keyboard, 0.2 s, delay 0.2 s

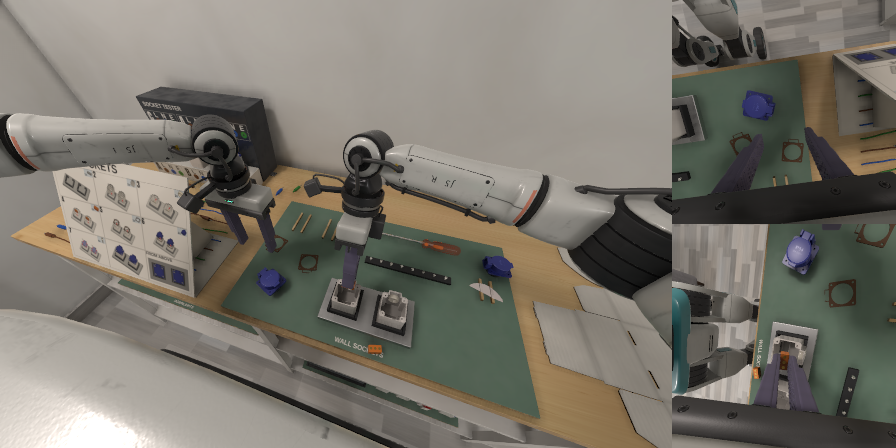R 28 422 234, -8 96 -26, 29 27 92, 13. L -191 429 336, 0 100 0, -95 0 30, 68. Base. Camera 545, 0 74 68, 100 0 0

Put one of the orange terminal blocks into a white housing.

R> x3
